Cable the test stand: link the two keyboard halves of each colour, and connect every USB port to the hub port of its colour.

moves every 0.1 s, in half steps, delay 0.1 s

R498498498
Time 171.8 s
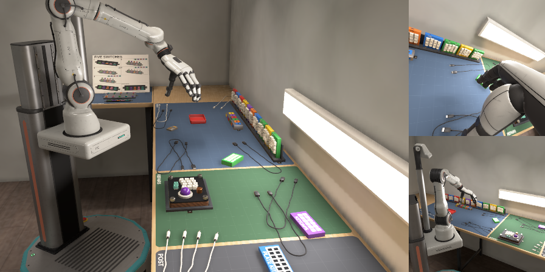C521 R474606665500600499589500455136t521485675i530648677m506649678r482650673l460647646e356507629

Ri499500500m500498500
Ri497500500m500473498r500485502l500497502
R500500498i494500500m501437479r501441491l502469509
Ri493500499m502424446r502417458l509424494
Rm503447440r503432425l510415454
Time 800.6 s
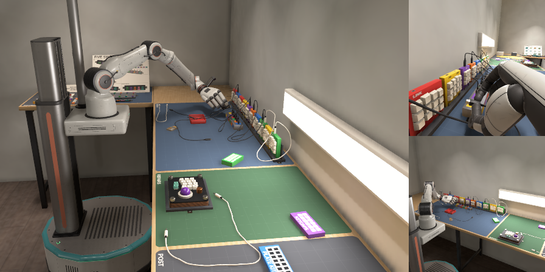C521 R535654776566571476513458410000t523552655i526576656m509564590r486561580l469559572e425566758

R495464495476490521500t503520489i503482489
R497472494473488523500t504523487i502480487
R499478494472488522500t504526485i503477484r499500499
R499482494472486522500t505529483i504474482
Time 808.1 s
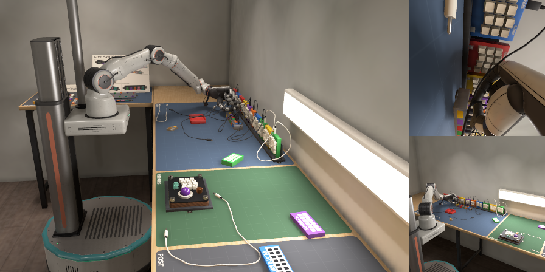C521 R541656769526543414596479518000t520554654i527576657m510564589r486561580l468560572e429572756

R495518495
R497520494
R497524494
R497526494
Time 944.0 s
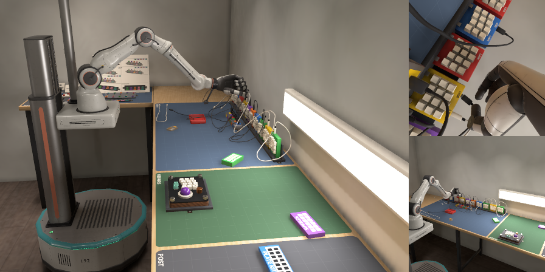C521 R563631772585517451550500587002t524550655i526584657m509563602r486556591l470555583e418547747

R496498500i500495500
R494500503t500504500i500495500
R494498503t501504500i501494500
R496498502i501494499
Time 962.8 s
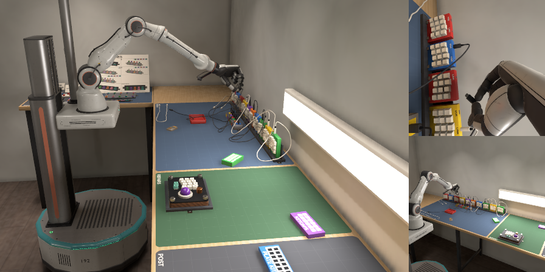C521 R553628778560576474561478576000t525554655i526580657m509565588r486561579l469559572e409534739

R503502512521518526500t501508496i501493496
R503502510519520524500
R505504509519522522500
R505504509519524522500t502510495i502491496
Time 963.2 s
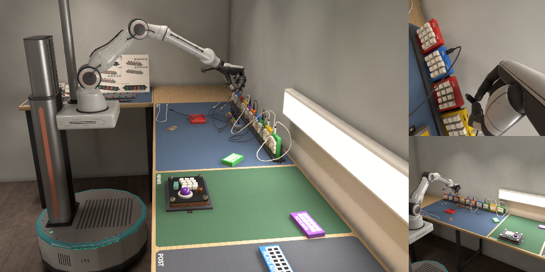C521 R553629780540589480575480563000t524554655i526580657m509565588r486561579l469559572e412537740

R507506509517524522500t501509495i501492496
R507508509515526520500t501508496
R507512509512528519500
R507512511512530517500t501509496
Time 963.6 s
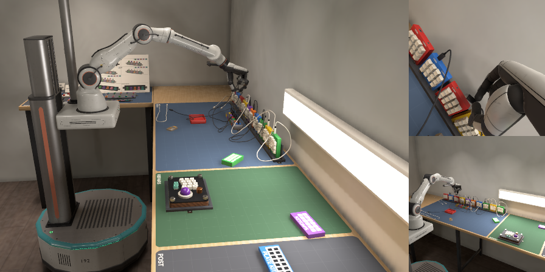C521 R554632783521597486588487545000t524554655i526580657m509565588r486561579l469559572e417544742

R511516511512532515500t502510495i502490495
R513520508509530511500t502512494i502489494
R515524506505518505500t502514493i503487493
R513524505t502515492i503486492
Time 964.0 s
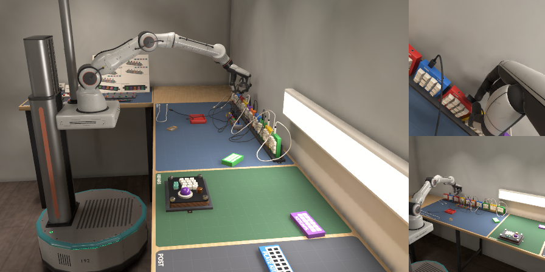C521 R556636785507599492597495522000t525554655i526580657m509565588r486561579l469559572e423554746

R506514501t502514492
Rt501510495i501490495r499501499
Rt501508496i501492496
hold
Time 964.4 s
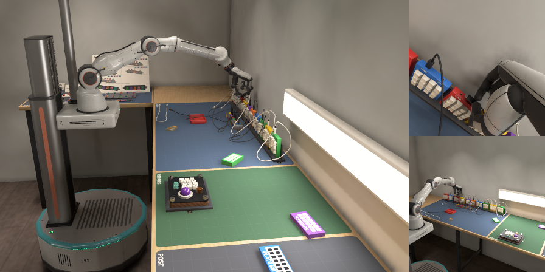C521 R557640786506599492598496520000t524554655i526580657m509565588r486561579l469559572e425559747

R500500498t501507496i501493496
R504502500t501506497i501494497
R506506499t501505497i501495497
R504508498i501495498
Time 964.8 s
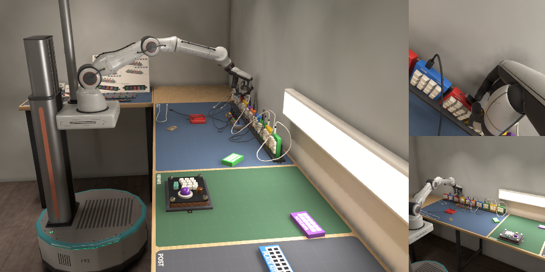C521 R558640786506599492598495520000t524554655i526580657m509565588r485562579l469559572e425560747

R500506498t501503498i501497498r500499500
R500502498t500501500i500499500r500499500
Rt500499500i500501500r500501500l500500501
R498500498t500498500i500502500r500501500l500500501
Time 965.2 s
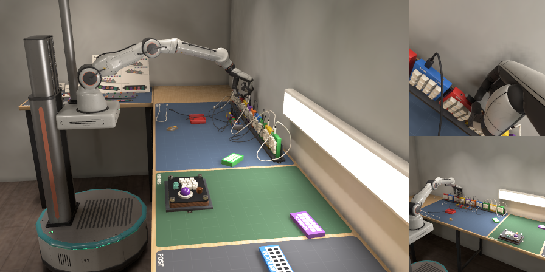C521 R559642787506599492598495520000t525554654i526580657m509565588r485561579l469559572e426562747

Rt500498500i500503500l501500500
Rt500498500l500500499
R498498498504500502500
R498498496517500504500m500498507r500499502l500500503
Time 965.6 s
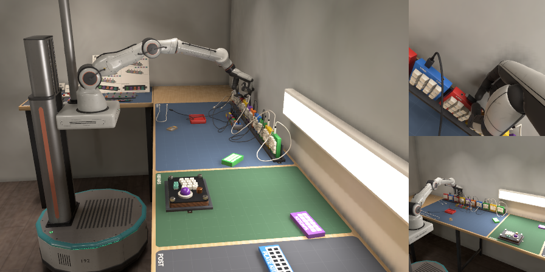C521 R559642787506599492598495520000t524552655i526583657m509565588r486562579l468559572e426562747

R499500494527500505500m500497510r500495506l502497507
R499500494533500506500m500497511r500497510l503496507
R500500496535500506500m500500508r500498508l501498506
R500498496523500503500m500500503r500500506l501499505
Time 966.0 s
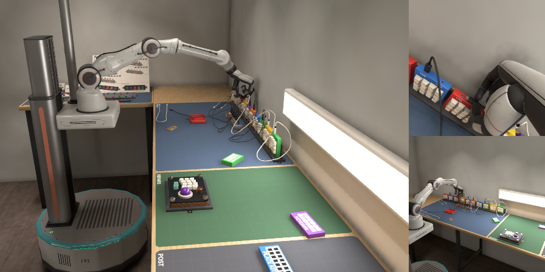C521 R558643787502600509598496519000t524551654i526583657m509561598r486558586l469556578e427561743

R500498496m500501503l500500502
Rr500500502l501500502
Rm500500503r500500502
hold
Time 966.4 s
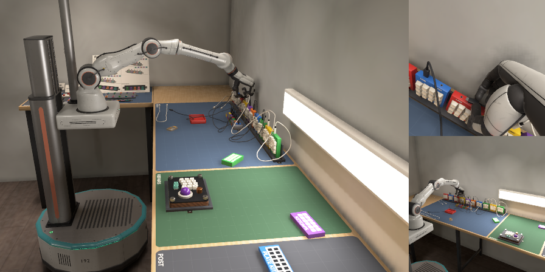C521 R559643788501598518598496519000t525551654i526583657m509562603r486558592l469555582e427561740

R498500498500500504500l500500501
R500502496501500508500t500499501
hold
hold
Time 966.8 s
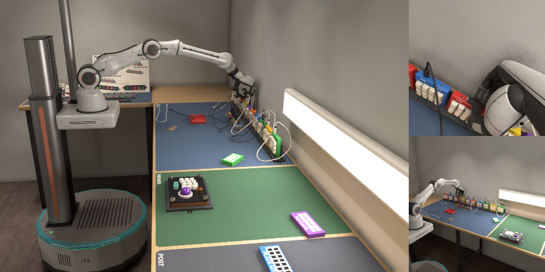C521 R559643787498598519598499519000t525551654i526583657m509561605r486558593l469555584e428563740

Rt499499501
Rt499502501i500496500l501500501
Rt499504500i500494499
Ri500498499
Rt500501499i500498498l500500499
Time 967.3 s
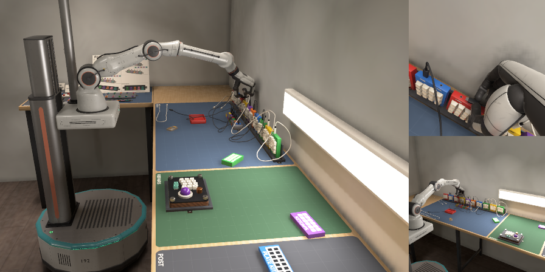C521 R559643787497598519598499519000t525552655i526581658m509561605r486558593l470555585e429564740

Rt501502498i501496497m500500497r500500497l500501497
Rm500500496r500500496l501500496
Rm500500495r500500496l501501496
Rt500503500m500500496r500500496l501501497
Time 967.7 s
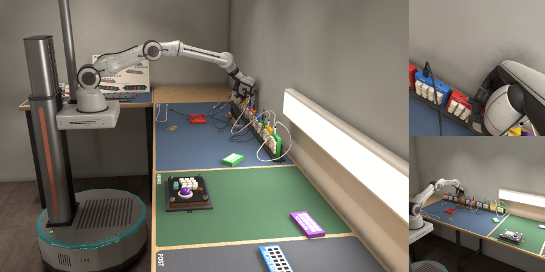C521 R559643787497598519598499519000t525553653i526581656m509562602r486558591l470556582e429564740

Rm500500496r500501497l500501497
Rm500501497r500501497
hold
R498498498
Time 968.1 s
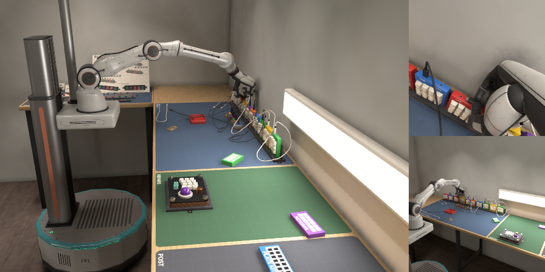C521 R559643787497598519598499519000t525553654i526581656m509562597r486558586l470557578e429564740

R498494498m500500501r500500501l501500501
R498486498m500499502r500500502
R498474498l501500502
R496466498t500503498m499500502
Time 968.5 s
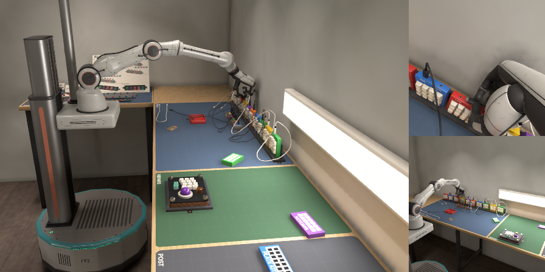C521 R559642787497598519598499519000t525553654i526580656m510562598r486558587l470557579e429564740

R483468496496498498500t500504498i500497499
R473472493494492497500i500497499m500501499r500500499l500500499
R473474491489486489500t501505498i501496499m500501497r499501497l500500498
R474480489484480484500t501506497m500500496r499501496l500501497
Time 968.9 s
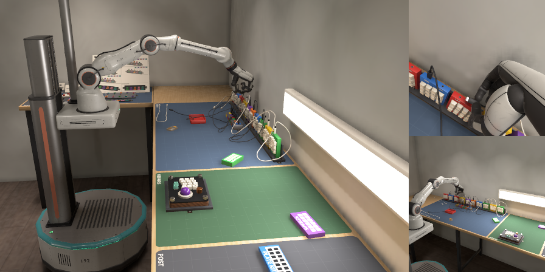C521 R555635786499599515597497522000t524553654i526579656m509562598r486558587l470557579e426557740

R476484489481478480500i501495499m500500496r500501496l500501497
R480488488481478478500t501508496i501494498m500500496r500501496l501501497
R483490490481480478500m500501496l500501497
R485492490481480478500t501509495i500493497m500501497r500501497
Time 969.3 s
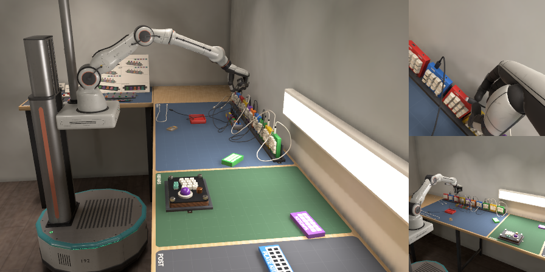C521 R552632783513599502591487539000t525553655i527579656m509563593r486560582l469558575e419545739

R487492490481480478500t501508496i500494498m500501498r500501498l500501498
R486494488479482478500t501509495i501494497
R487494490479484478500m500500499r499501499
R487496490479484476500i501495498
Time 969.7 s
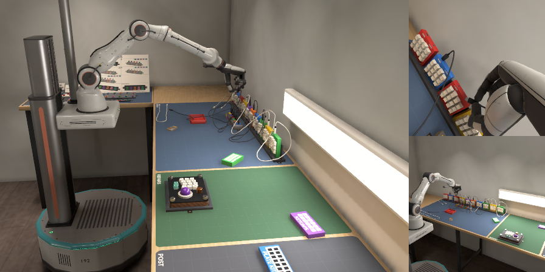C521 R550631781531595491581479554000t524553655i526578656m509564590r486560580l469559573e413538739

R489496489477484477500
R489496489475486479500t502510495i501494498
R489498491475486479500t502509495i501495498
R491498489475488479500
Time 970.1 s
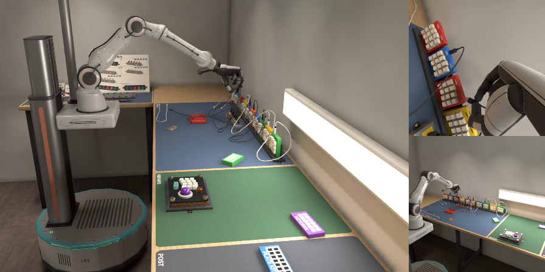C521 R549630779548585479570477568000t524553655i526579656m509564589r485561580l469559573e409533739

R492500487475488479500
R492500487475490477500
R491500489473490477500
R493500491473490479500t502510495i501494498
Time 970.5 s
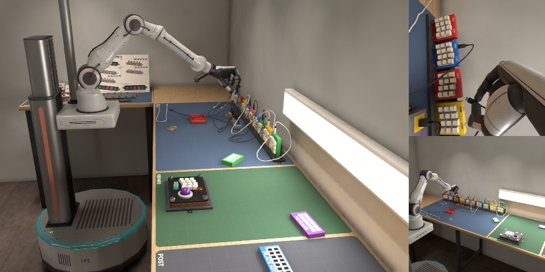C521 R548629776564570470559479578000t525553655i526579656m509564589r485561580l469559573e406531740

R495502491471492479500t502509495i501495498
R495504491471494479500
R497504490471494479500t502510495
R499504490471494479500t501509495i500495498
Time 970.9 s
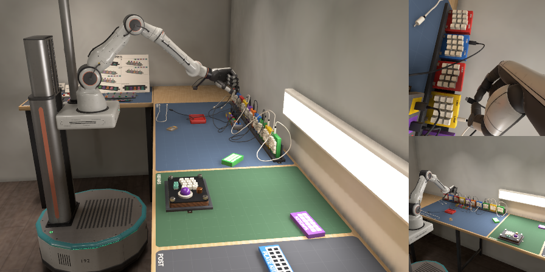C521 R548629774576552461551488585000t525553655i527579656m509564589r485561580l469559573e406531741

R501506492471494479500
R503508492471496479500t502510494
R507510493474498481500t502509495
R513512494476500485500
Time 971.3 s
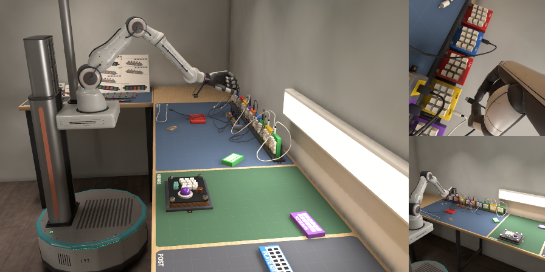C521 R550629773584530456547499588000t524553655i526579656m509564589r485561580l469559573e408534743

R518514496485500490500
R518512498495500495500
R510504499
hold
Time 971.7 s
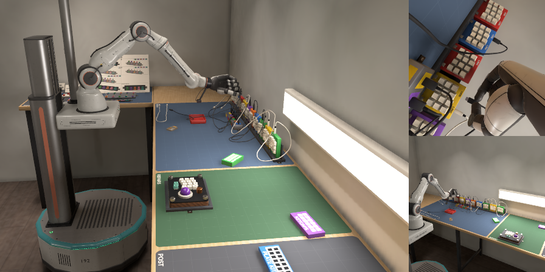C521 R554632772586520453547504588000t525553655i526579656m509564589r485561580l469559573e413540746

R498498498
hold
R500498498
hold
hold
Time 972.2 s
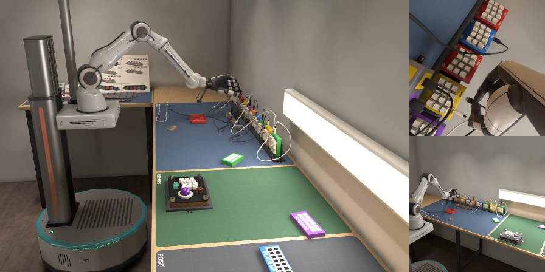C521 R554632772586520453547504588000t525553655i526579656m509564589r485561580l469559573e413541746

R500496498t502510494i501496499
hold
hold
hold
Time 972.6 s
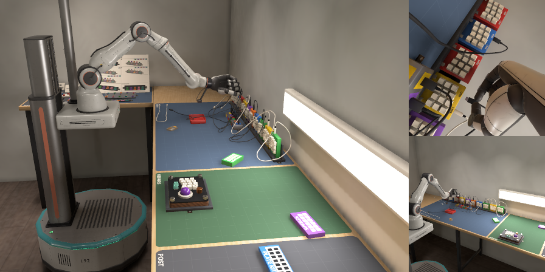C521 R554632772586520453547504588000t525553655i526579657m509564589r485561580l469559573e413541746

R508498499503496492500t503513492i501492497
R518500500506490483500t503516490i502489495
R524504497506488481500t503518489i502488494
R522502497504488483500t503521487i502485492
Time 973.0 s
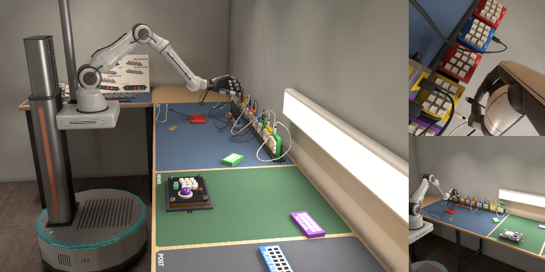C521 R557632773589515458543498590000t525553655i527579656m509564589r485561580l469559573e415543745

R518504500503492490500t504524485i503482490
R514502498t505526483i504480489
R508500499t504523485i503483491m500501498r500501498l500500499
Rt503519488i502487494l500501498
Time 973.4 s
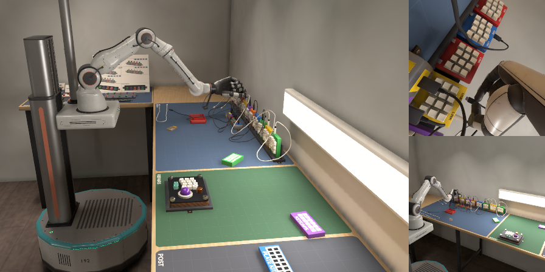C521 R561633773592510462539494592000t525554655i527578656m509564589r485561580l469559572e420548744

Rt502516490i499490496
Rl501500500
hold
hold
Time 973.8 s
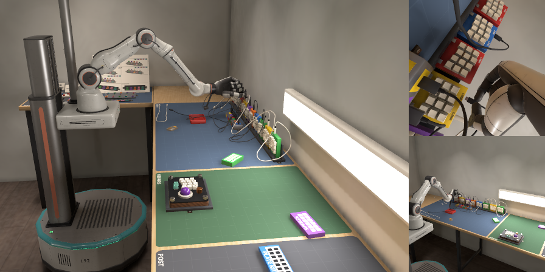C521 R561633773592510462539494592000t524553655i527578657m509564588r486561578l468560571e420549744

R498498498t505517489m500500501r500500501
R496498498
hold
hold
hold
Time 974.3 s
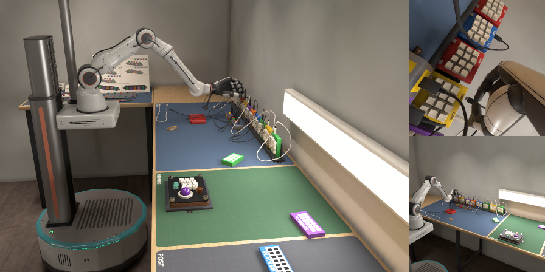C521 R561633773592510462539494592000t524553655i527578657m509564588r486561579l468560571e420548744

R500498498497502510500
R502498500495504523500
R500498502496504519500t505519488i501489495l501500501
R496502500t506522486i502486494
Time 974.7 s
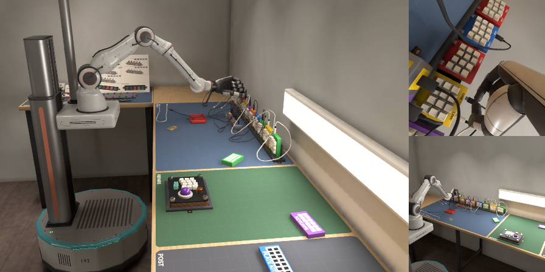C521 R561633773590518460541501591000t524553655i527578657m509564588r486561579l469560571e418546744

R498504498t506525484i503484492
R498502496t505521486i503487494m500500499r500500499l500500499
Rt504518488i501491496
R496502497t503519487i500489495
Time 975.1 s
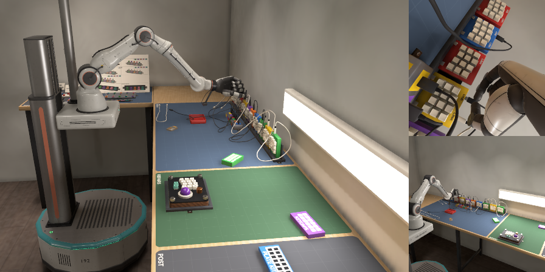C521 R561634773589519459541501591000t526553655i528578657m509564588r486561579l468560572e418546744

Rt504522485i501486493m500500501l501500501
R496500498t505525483i503483492
R494500499t506527481i504481490
Rt506530478i504478488
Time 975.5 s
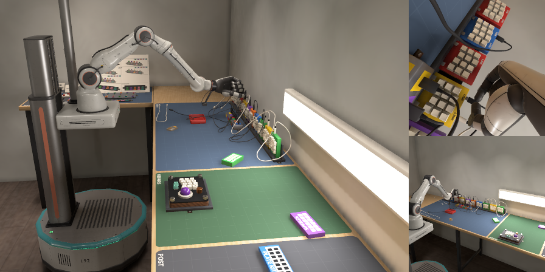C521 R561634773589519459541501591000t525553655i526578656m509564588r486561579l469560572e418546744

R498500498t506533476i505476486
R498502498t506533475
R498504498
R500504498
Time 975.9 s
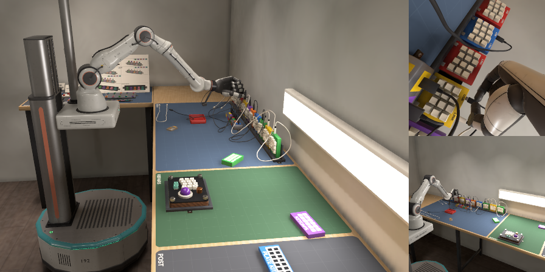C521 R561634773589519459541501591000t526554656i526578656m509565589r486561579l469560572e418546744

R500506498
hold
R498506498
R498508498
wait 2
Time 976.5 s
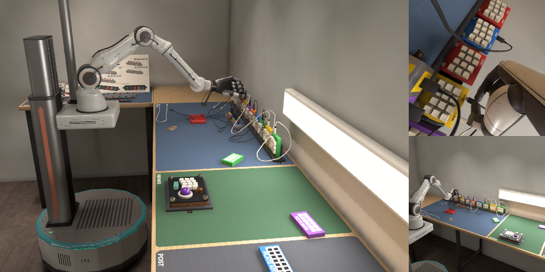C521 R561635773589519459541501591000t525554656i526578656m509565589r486561579l469560572e418546744

R498504496
R500502496
R502502498498510502500
R502502498495518505500
R500504500497514504500
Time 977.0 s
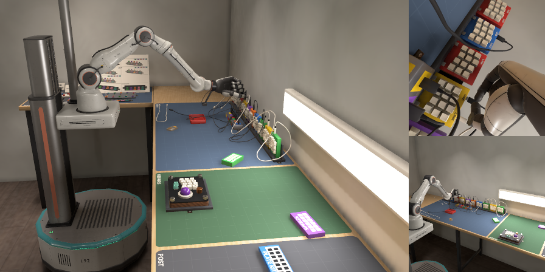C521 R561635773588519457543502590000t526554656i526578656m509564589r486561579l469560572e418546745

hold
R498508496
R500512496
R500514496t506533473i505477487
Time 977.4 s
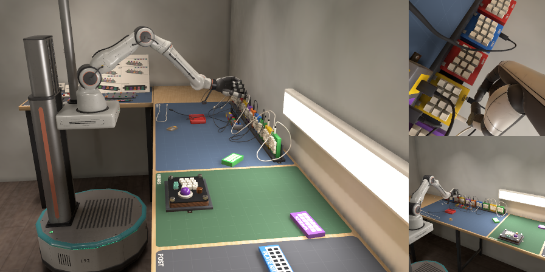C521 R561635773585520452549504587000t526554656i526578656m509564589r486561579l469560572e417547747

R498516496
hold
hold
R499514494
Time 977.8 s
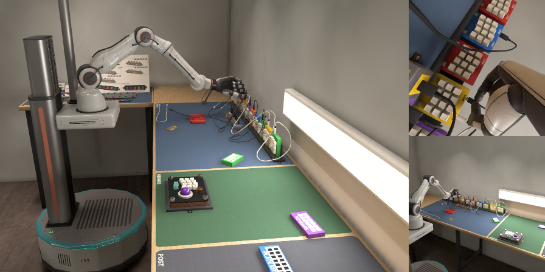C521 R561635773585520452549504587000t525554656i526578656m509564589r486561579l469560572e418547747

R499512494
hold
R499512492
R499514492
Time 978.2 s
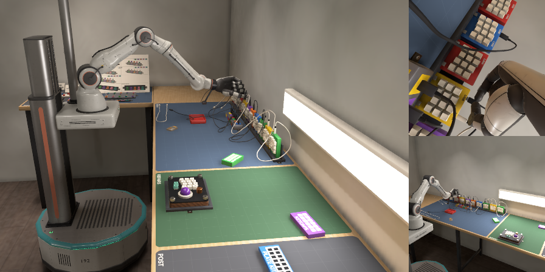C521 R561635773585520452549504587000t525554656i526579656m509564589r486561579l469560572e418547747

R499516494
hold
R497518494i505477488
hold
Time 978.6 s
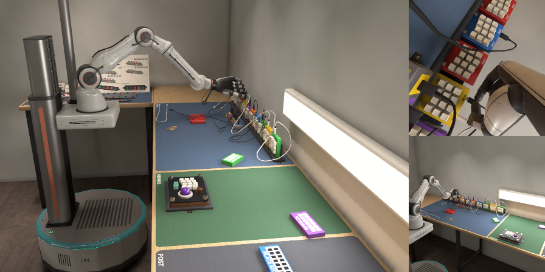C521 R561635773585520452549504587000t525554656i526579656m509564589r486561579l469560572e418547747

hold
R501516494
hold
R501516494
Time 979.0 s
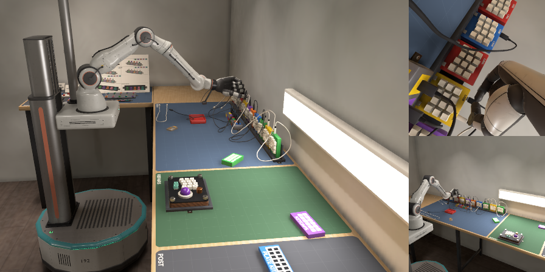C521 R561635773585520452549504587000t525554656i526579656m509564589r486561579l469560572e418547747

hold
hold
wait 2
R500514496
R498512496
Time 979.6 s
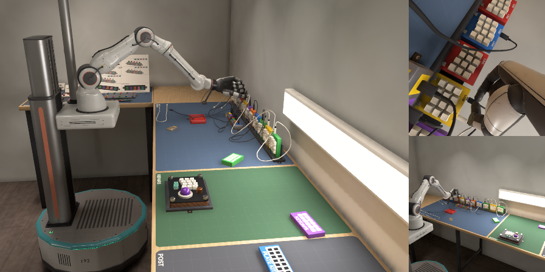C521 R561635773585520452549504587000t525554656i526579656m509564589r486561579l469560572e418547747

R498514496500504500500t506533472i504478489
R498518496500506500500
R498520496500500500500
R495522495500492502500
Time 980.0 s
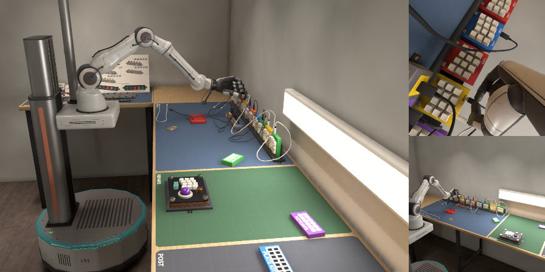C521 R561635773584520450550504586000t525554656i527579656m509565589r486561579l469560572e418548748

R495522495500496502500t504530480i505472481
R497520494500504502500
R498520496498506502500
hold
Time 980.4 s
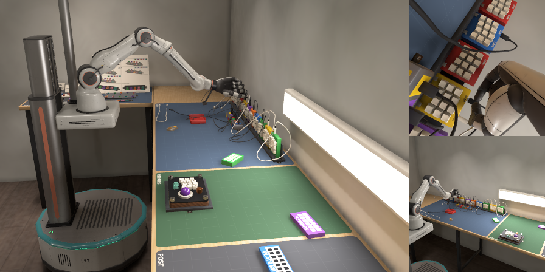C521 R561635773585520452549504587000t524554656i527578656m509565589r486561579l469560572e418548747

R497518494500500502500
hold
hold
R497514494500504500500
